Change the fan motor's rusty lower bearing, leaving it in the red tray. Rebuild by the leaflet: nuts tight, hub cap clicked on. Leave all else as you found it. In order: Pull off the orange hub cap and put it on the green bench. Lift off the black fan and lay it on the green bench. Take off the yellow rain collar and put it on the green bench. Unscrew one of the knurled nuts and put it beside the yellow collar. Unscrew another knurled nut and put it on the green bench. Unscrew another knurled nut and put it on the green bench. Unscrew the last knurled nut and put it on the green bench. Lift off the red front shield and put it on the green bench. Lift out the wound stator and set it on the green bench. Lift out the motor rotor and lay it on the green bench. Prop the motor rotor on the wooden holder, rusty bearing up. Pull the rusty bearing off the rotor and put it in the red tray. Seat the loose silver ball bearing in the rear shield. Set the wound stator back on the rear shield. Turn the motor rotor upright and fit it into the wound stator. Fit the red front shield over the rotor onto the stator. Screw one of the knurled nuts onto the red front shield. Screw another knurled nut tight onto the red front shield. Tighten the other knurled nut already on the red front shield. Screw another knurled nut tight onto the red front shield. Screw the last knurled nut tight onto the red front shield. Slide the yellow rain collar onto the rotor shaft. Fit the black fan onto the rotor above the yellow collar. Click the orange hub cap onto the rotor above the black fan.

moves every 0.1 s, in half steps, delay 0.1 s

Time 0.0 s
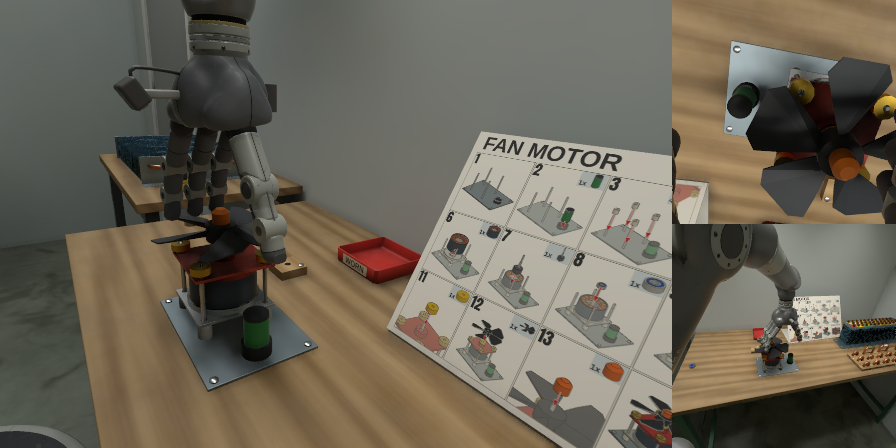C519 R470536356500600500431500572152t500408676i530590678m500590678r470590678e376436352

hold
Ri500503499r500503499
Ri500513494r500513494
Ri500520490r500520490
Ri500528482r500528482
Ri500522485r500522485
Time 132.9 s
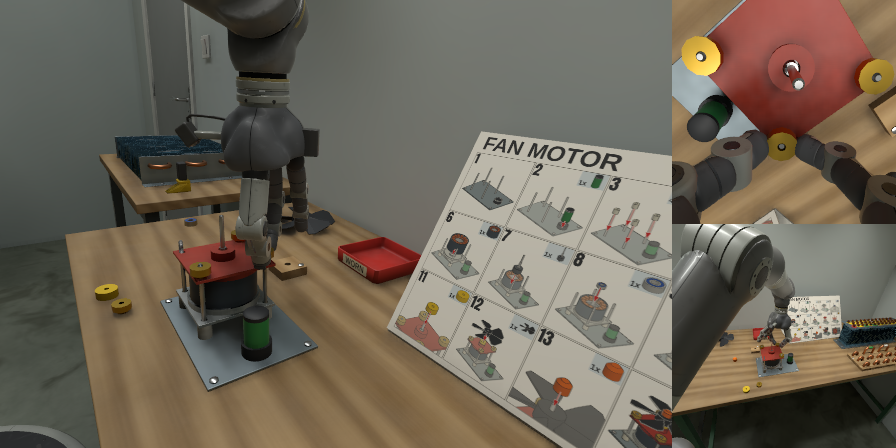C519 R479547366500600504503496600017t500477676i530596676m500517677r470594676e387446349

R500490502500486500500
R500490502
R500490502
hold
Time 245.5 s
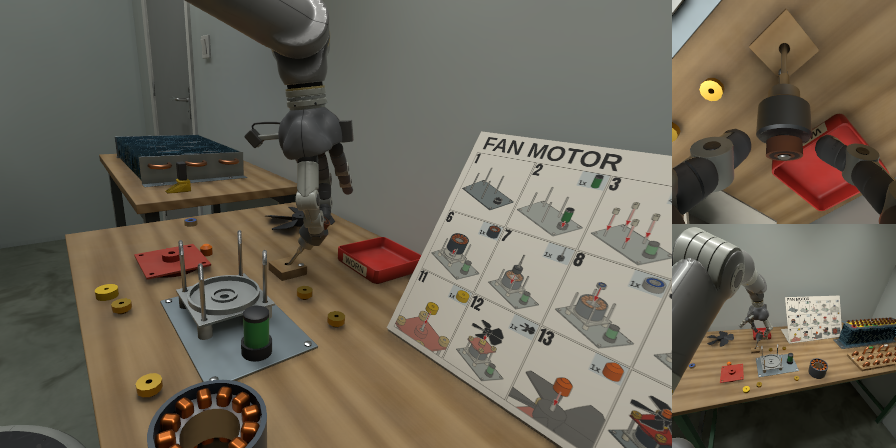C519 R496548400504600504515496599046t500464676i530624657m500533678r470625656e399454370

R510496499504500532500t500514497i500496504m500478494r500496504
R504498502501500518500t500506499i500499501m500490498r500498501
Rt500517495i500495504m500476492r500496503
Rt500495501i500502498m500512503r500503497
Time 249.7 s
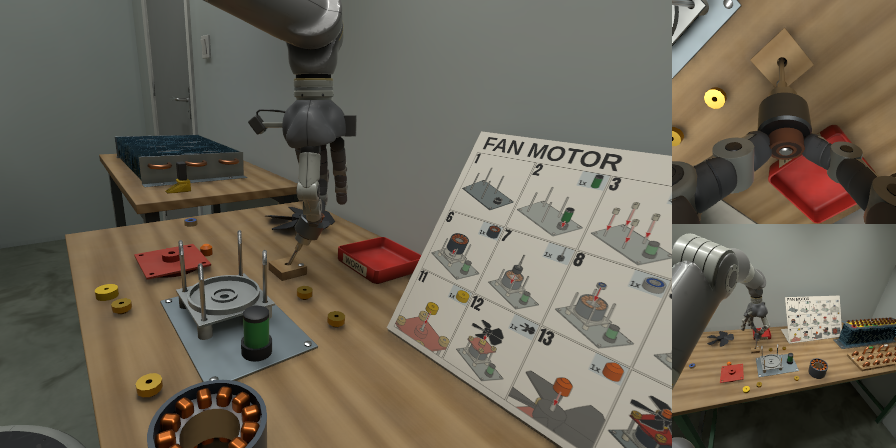C519 R494546403505600498512501599021t500479674i530594676m500523679r470596676e398452373

R499496486520508497500
R500496494518508497500
R498496500500500500500
R500496504482492503500
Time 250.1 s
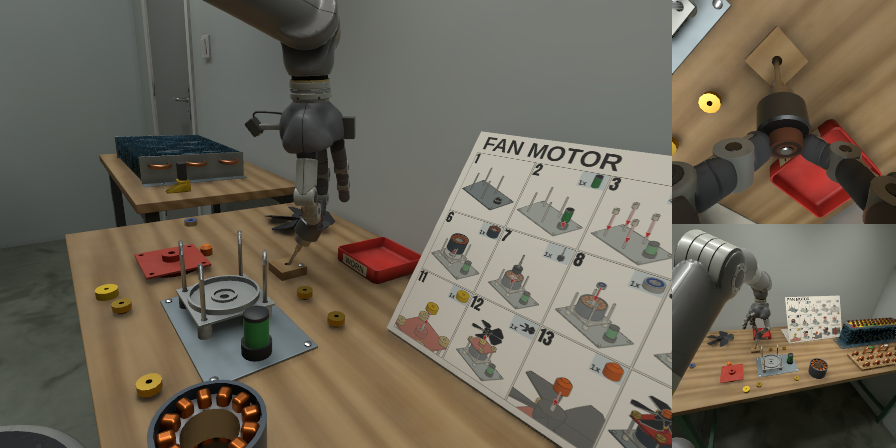C519 R493546400507599509517490598020t500479674i530594676m500522678r470595676e397451368

R501498508470486504500
R500498502472488504500t500533482m500443459
R498500494496498502500
R496508498520510499500t500532482m500456468
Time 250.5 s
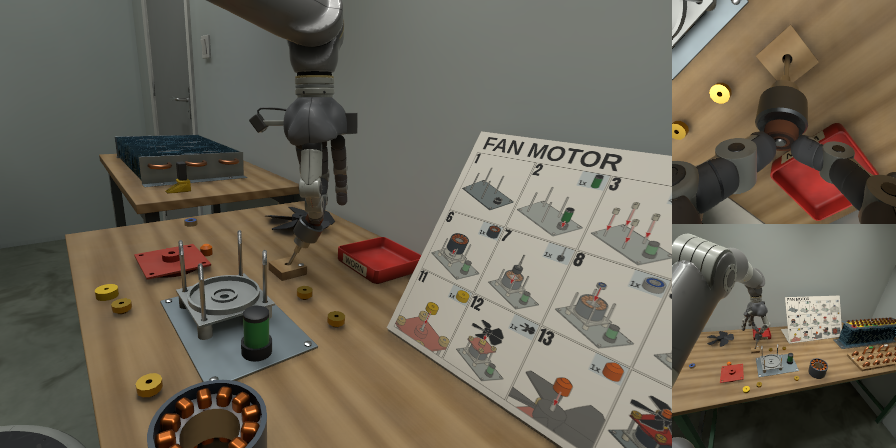C519 R494545401506600494510505599005t500482673i530594676m500511674r470595676e398453375

R494508494532514496500
R494510498528512498500
R494512504504502502500
R497512510480490505500
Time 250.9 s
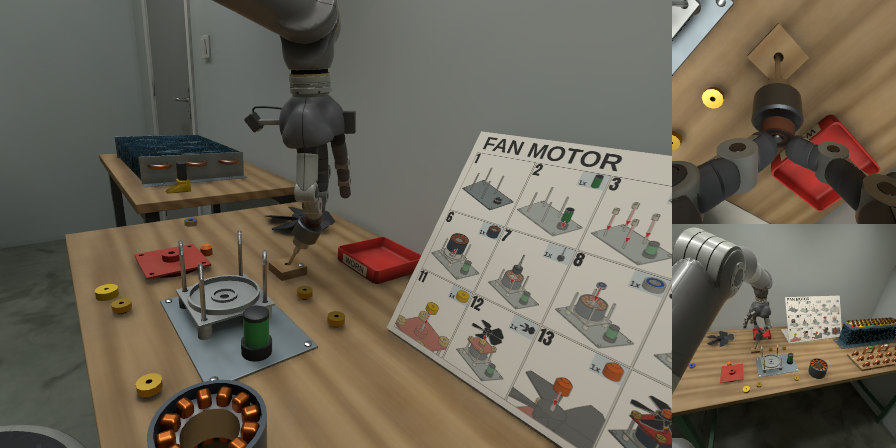C519 R494544399508599511518488598005t500483673i530594676m500512675r470595676e396451368

R497512514466486506500
R497512510470488506500
R494510502498500502500
R493508492526512498500
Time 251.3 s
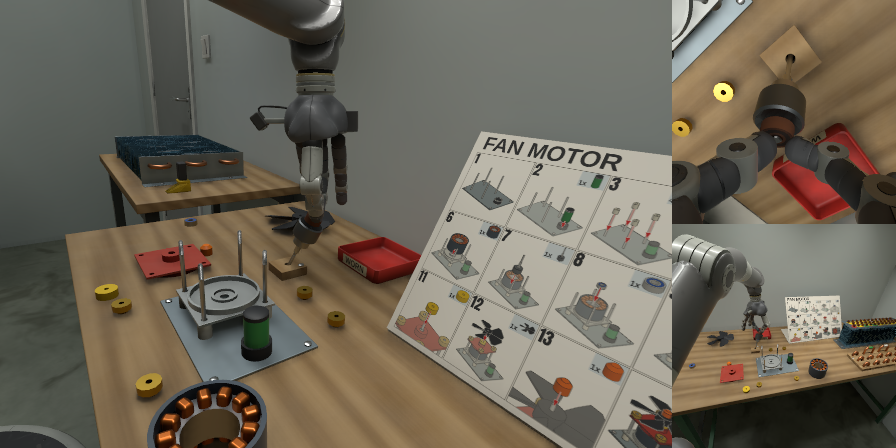C519 R494545402505600492509507599005t500482674i530594676m500510674r470595676e398453376

R493510490540518497500
R494510498536514496500
R494512506506502502500
R495512512474490506500m500454466
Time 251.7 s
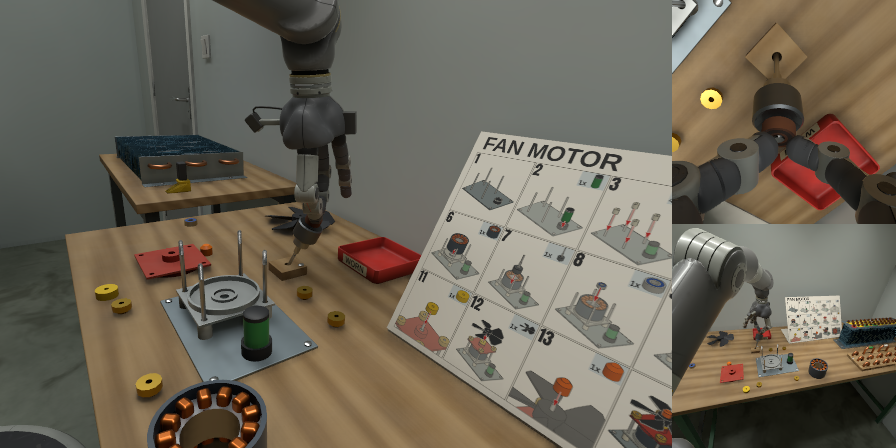C519 R494544399509599513519486597005t500484673i530594676m500512676r470595676e396450368

R497512516458482509500
R495510512462484508500
R496510500496500502500
R495510492532514496500
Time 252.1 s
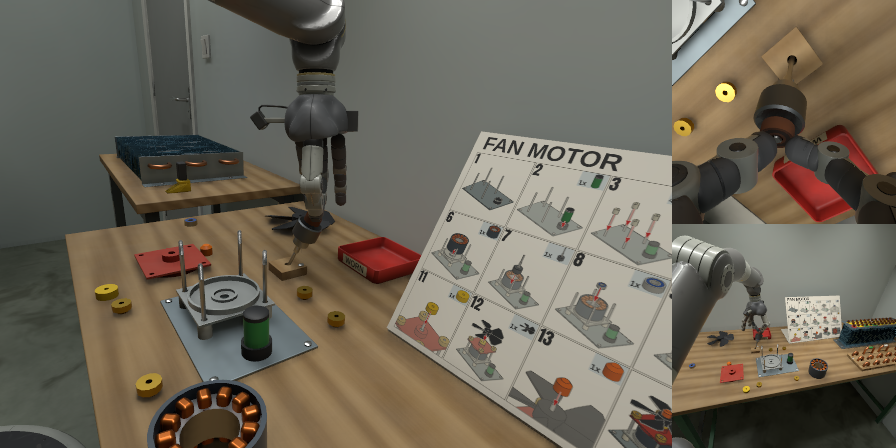C519 R494544402505599490508510599005t500482674i530594676m500510674r470595676e399453377

R493510486548520495500
R494510496542518495500e483488421
R494512506506502502500
R495512512470486508500
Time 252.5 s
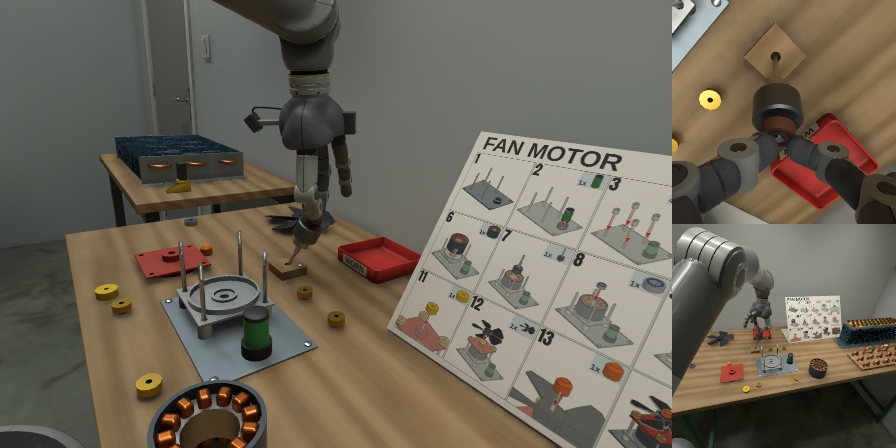C519 R494544399509599514520484597005t500484673i530594676m500512676r470595676e396451366

R497512518451480509500
R497510514456482507500
R496510500496498502500
R495508490536516496500
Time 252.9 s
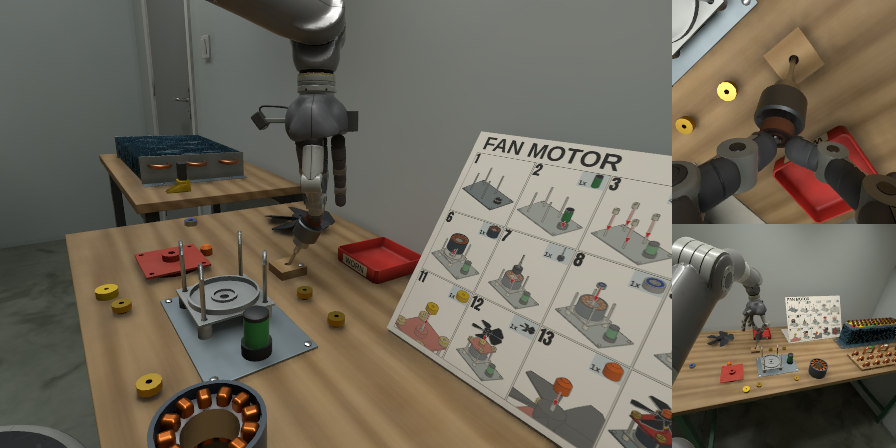C519 R494544402505599491509509599005t500482674i530594676m500510674r470595676e399454377

R493508484556526494500
R494510494550522495500
R494512504506502502500
R495512514464484508500
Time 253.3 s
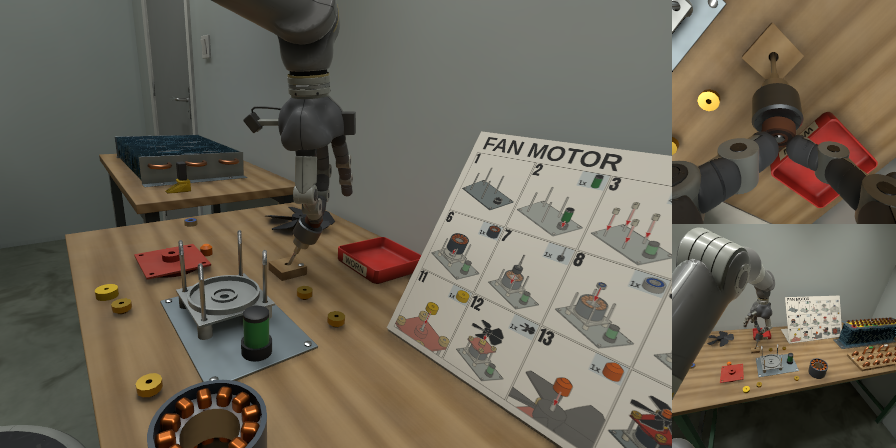C519 R494544399509599514519484597005t500484673i530594677m500513676r470595676e396450365

R497512520445476510500
R497510514452478509500
R496510500496498502500
R497508490540518495500
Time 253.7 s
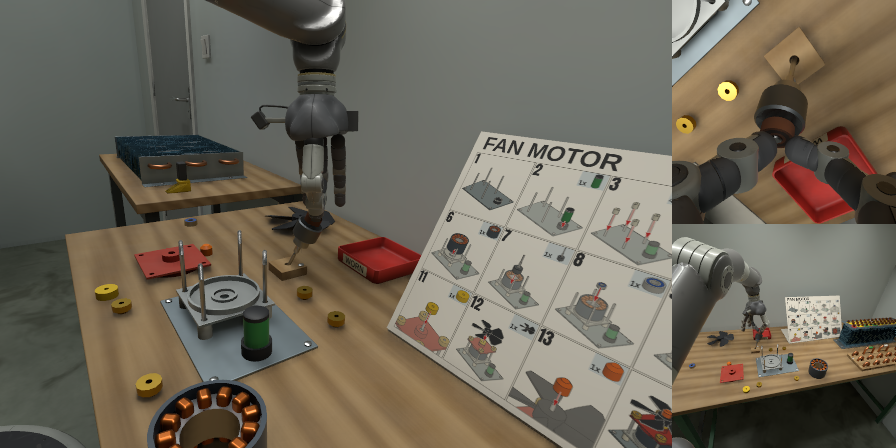C519 R494545402505599490508510599005t500482674i530594676m500510674r470595676e399454378

R493508482560528492500
R494508494552524495500
R494510506506502502500
R497512514462482507500
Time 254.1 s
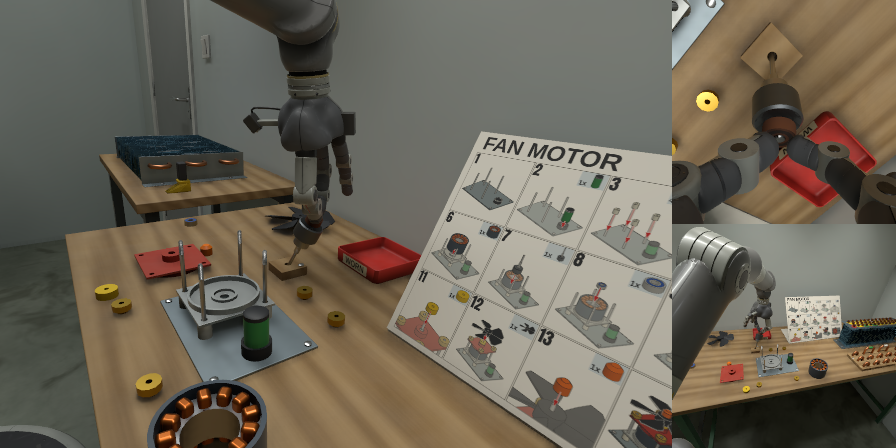C519 R494544399510598518522480596005t500484672i530594677m500513676r470595676e396450365

R497512520443474510500
R497510512450480509500
R498510500494500502500
R495508490540518495500
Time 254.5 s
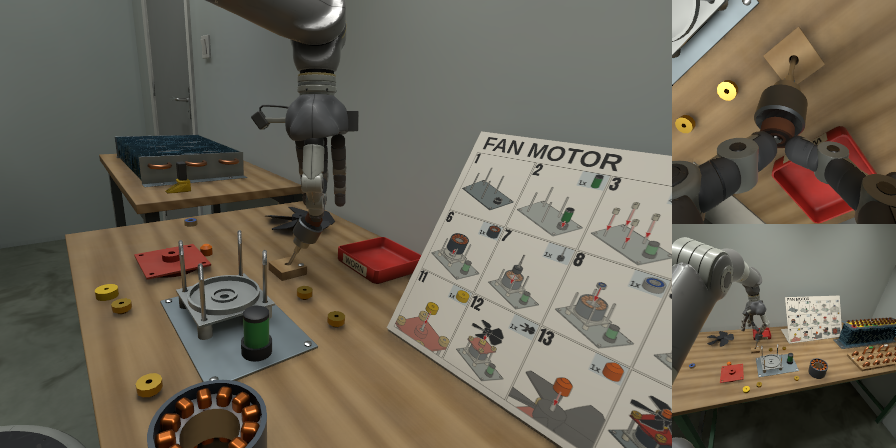C519 R494545402505599490508510599005t500482674i530594677m500510674r470595676e399454378

R493506482560526492500
R493508492552522495500
R494510504506502502500
R497510514468486506500
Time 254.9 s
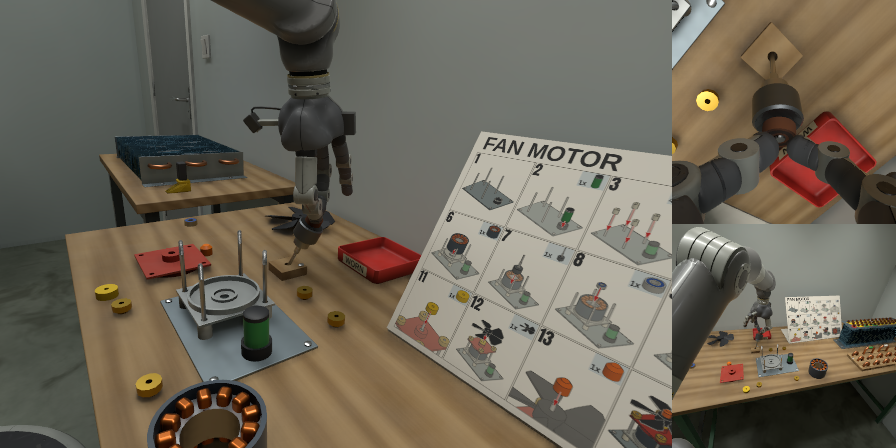C519 R494544399509598518521481596005t500485672i530594677m500513676r470595676e396450365

R497510516472488506500
hold
hold
hold
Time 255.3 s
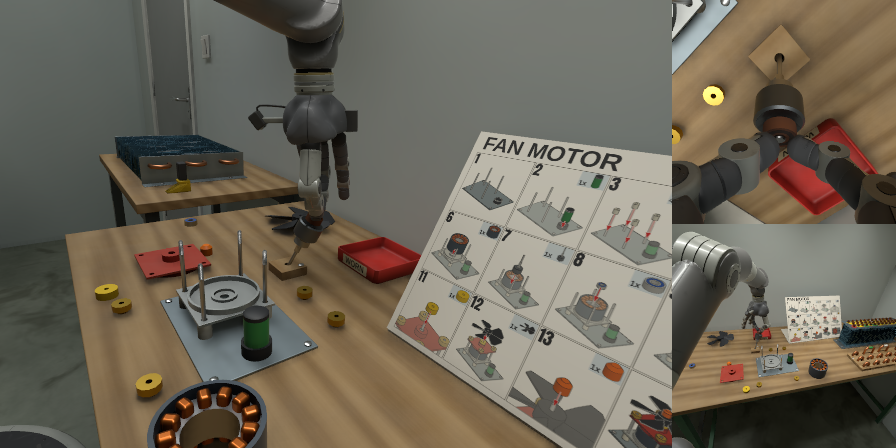C519 R494544401507600503514496599005t500484673i530594677m500512676r470595676e398452371

hold
hold
R504512500501502508500
R512516499505502512500
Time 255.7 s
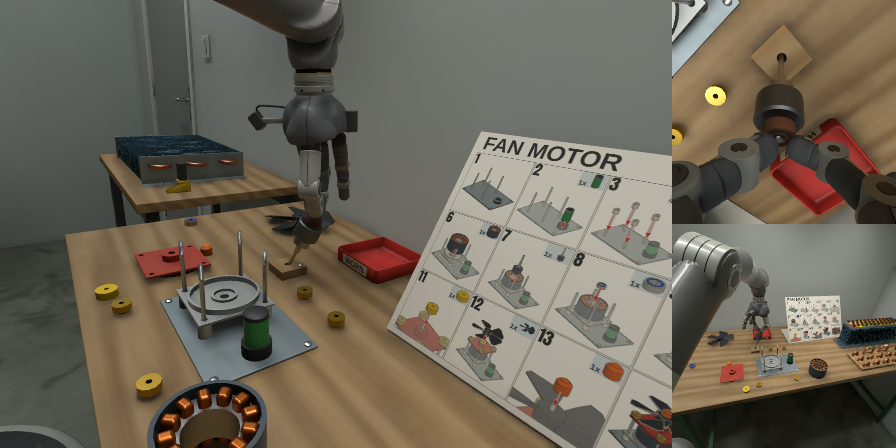C519 R494544401506600503515496599005t500484673i530594677m500512676r470595676e399453372

R516518497507502514500
R514518495505502514500t500530483i500501500m500454466
R512518495503502508500t500521490i500508496m500466478r500508496
Rt500501499i500519490m500493495r500517491
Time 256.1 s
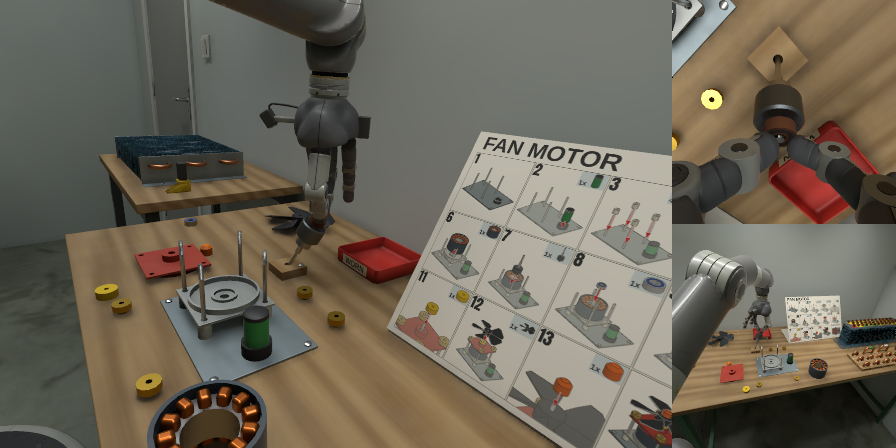C519 R496545401496600507516494598005t500484673i530595676m500512676r470595676e405461373

Rt500486503i500522486m500514502r500522487
Rt500483503i500517489m500518502r500519487
Rt500480504i500508493m500520503r500514489
Rt500485502i500507494m500510501r500509492
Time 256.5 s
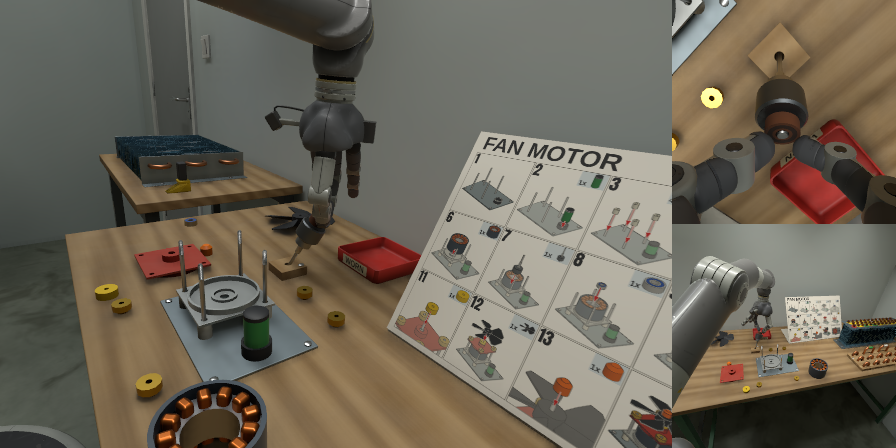C519 R498547400496600507517494598028t500474675i530615665m500525677r470617663e405462373

Rt500496501i500505496m500502501
Rt500501500m500499500
Ri500505496
Ri500505496m500499500
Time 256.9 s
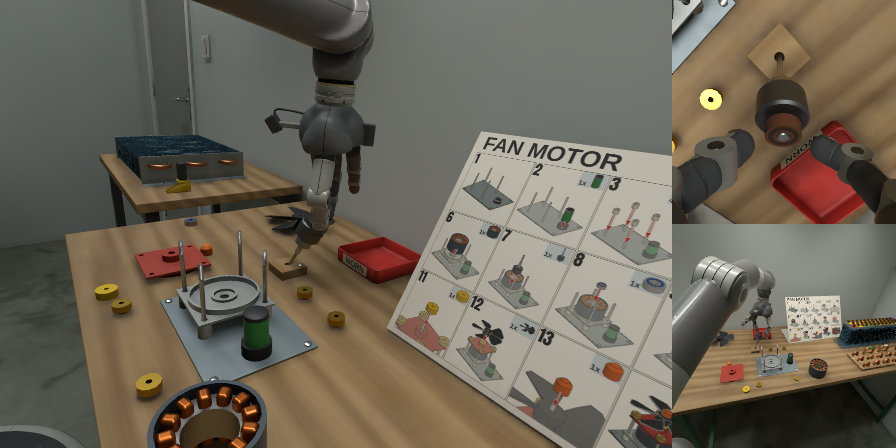C519 R497547400496600507517494598040t500467676i530620661m500530678r470624657e405462372

Ri500504496
Rt500501500
R498500500500500502500i500504497
R490502503i500503497
R482506503502498504500i500504496
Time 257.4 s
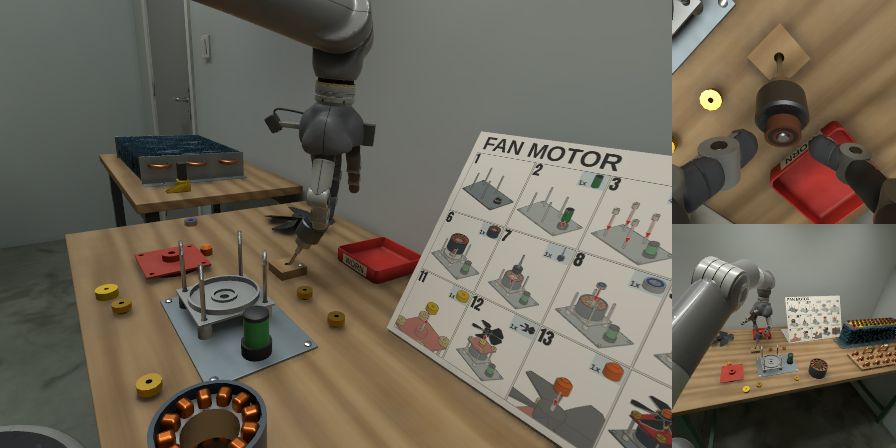C519 R496547401495600507517494598038t500468676i530623658m500529678r470624657e405461372

R486502503i500502498
Ri500501499
hold
Rt500504500m500496500
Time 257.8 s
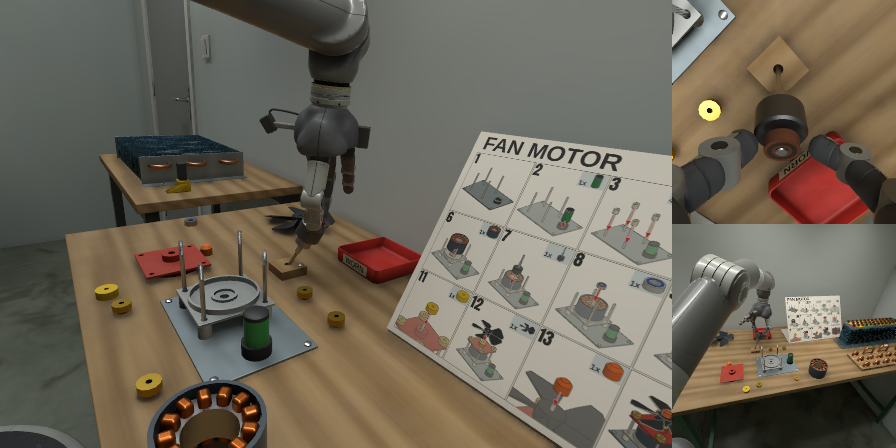C519 R495548401494599508516493598038t500468676i530625657m500529678r470624657e404461372

Rt500505500m500495500
Rt500505500m500495500
Rt500505500m500495500
Rt500499500m500495500
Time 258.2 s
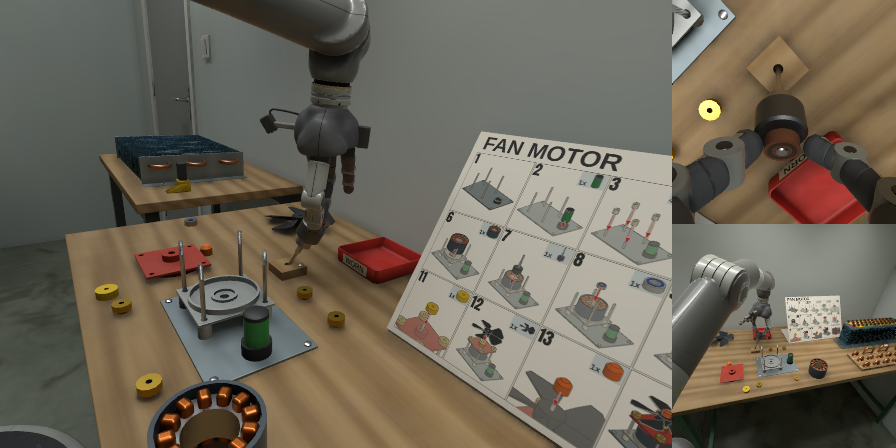C519 R495547401494600508516493598028t500473676i530625657m500523678r470624657e404461372

Rm500495500
Rt500498500m500495500
Rt500502499m500499499
Rt500507498i500497502m500494497r500499502
Rt500508498i500495504m500493497r500498502
Rt500506499i500495504r500496504
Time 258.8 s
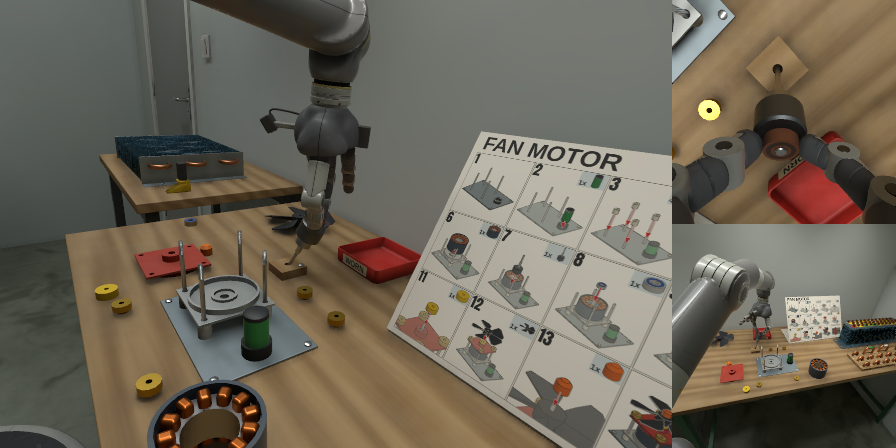C519 R495548401494599508516493598024t500473675i530622659m500521678r470624657e404461372

Rt500506499m500491497r500494505
Ri500497503m500489497r500494505
Rt500507498i500497503m500488496
Ri500496503m500487495r500497502
